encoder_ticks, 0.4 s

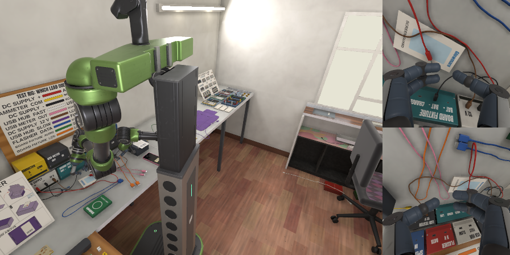R joints -35 -25 127 -38 -103 -47, 355 -134 924, 45 14 -88, 8 98 20, 22, tips 0 -20 130, 12 19 131, -12 19 130. L joints -32 18 76 -36 -111 -68, 511 25 879, 2 -2 -100, 3 100 -2, 20, tips 0 19 129, 12 -18 130, -12 -18 130. Torso joints 717. Base. Camera -409 699 1757, 28 -82 -50, -94 -33 2
1651,1763,3489,1621,882,1514,22,0,-20,130,12,19,131,-12,19,130,1689,2256,2914,1638,784,1275,20,0,19,129,12,-18,130,-12,-18,130,717,0,0,2048

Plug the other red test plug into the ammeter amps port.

1648,1757,3494,1619,881,1520,22,0,-20,130,12,19,131,-12,19,131,1650,2320,2779,1678,819,1380,21,0,20,129,12,-18,130,-12,-18,130,717,0,0,2048
